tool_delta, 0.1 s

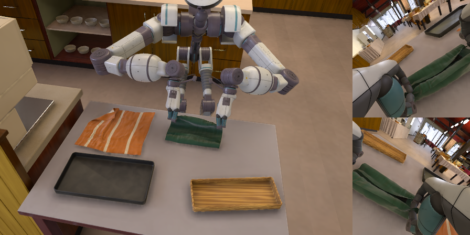R 5 944 1021, 0 100 -5, -19 -5 -98, 0, tips 24 45 133, 28 65 135, 9 56 79. L 230 945 975, -1 100 -5, 20 6 98, 0, tips 24 -45 133, 28 -64 135, 9 -56 78. Base. Camera 997, 1 67 74, 100 -2 0

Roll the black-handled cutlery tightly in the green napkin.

R500535492500500500501t501507497i501494497m500500501 L500467492500500500500t500493497i501506496m500500501 B500500500
